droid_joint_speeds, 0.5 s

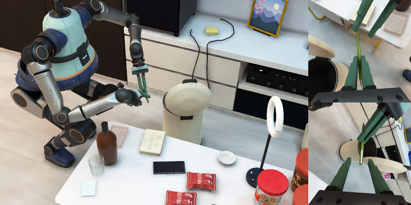R joints 31 20 -39 94 -113 69 -103, 453 18 538, 11 74 -67, 59 50 64, 47. L joints 38 49 -63 121 46 -58 -164, 416 93 522, 38 -45 -81, -76 -65 0, 9. Torso joints 36. Camera 1120 -1350 1857, -31 69 -66, 92 40 -1

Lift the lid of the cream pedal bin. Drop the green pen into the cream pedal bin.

[-0.01, 0.38, 0.31, 0.25, 0.36, 0.26, -0.06, 0.15, -0.27, 0.50, 0.05, 0.01, 0.12, 0.29, 0.13, 1.00, -0.002]
